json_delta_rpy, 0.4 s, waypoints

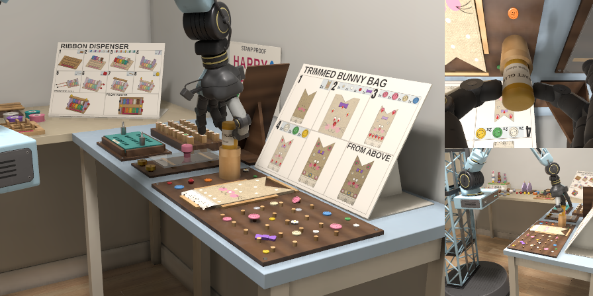R 703 -7 108, 28 3 -96, 19 98 8, 35, tips 0 -32 158, 30 95 177, 0 26 161, -30 95 177. Base. Camera -202 -1001 426, 64 72 -26, 75 -66 0

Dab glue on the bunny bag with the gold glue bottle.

{"arm": {"position": {"x": -0.2, "y": -0.4, "z": 27.0}, "grip": 0.33, "thumb": {"thumb_x": 0.0, "thumb_y": -7.7, "thumb_z": 2.0}, "index": {"index_x": 0.0, "index_y": 16.0, "index_z": -9.0}, "middle": {"middle_x": 0.0, "middle_y": 10.1, "middle_z": -1.0}, "ring": {"ring_x": 0.0, "ring_y": 16.0, "ring_z": -9.0}}, "base": {"forward": -0.2, "left": 0.0, "turn_left": 0.0}}
